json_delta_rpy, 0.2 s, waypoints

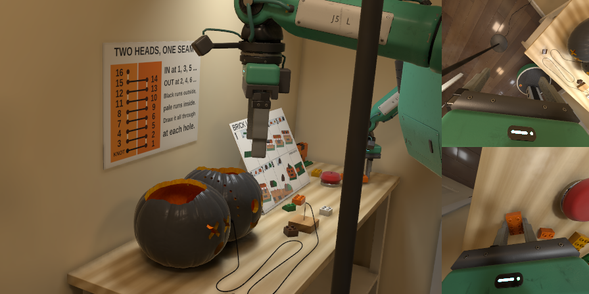R 52 -707 790, -1 -1 -100, 99 10 -1, 30. L 566 418 1164, 0 0 -100, 0 -100 0, 110. Base. Camera 636 1219 1345, -2 -97 -24, -100 1 5

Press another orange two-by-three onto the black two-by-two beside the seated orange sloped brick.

{"right": {"position": {"x": 15.1, "y": -11.9, "z": 21.1}, "rotation": {"roll": -0.1, "pitch": -0.2, "yaw": 0.3}, "grip": 0.00}, "left": {"position": {"x": 0.2, "y": 0.3, "z": -0.1}, "rotation": {"roll": 0.0, "pitch": -0.1, "yaw": 0.0}}, "base": {"forward": 0.0, "left": 0.3, "turn_left": 0.0}}
